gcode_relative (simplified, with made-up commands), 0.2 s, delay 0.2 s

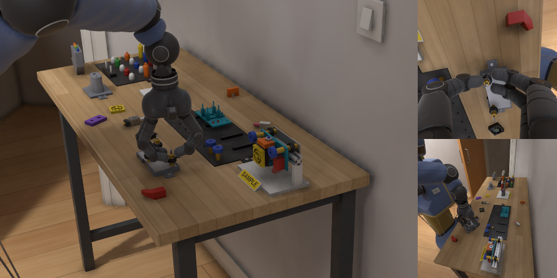R 634 -223 37, 0 0 -100, -100 5 0, 13, tips 0 -19 158, 15 17 160, -15 17 160. Base. Camera 450 -1667 759, 17 89 -42, 98 -21 -5

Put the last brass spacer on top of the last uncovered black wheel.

G91 G1 X17.5 Y9.4 Z16.5 A0.1 B-0.1 C-8.5 S13.0
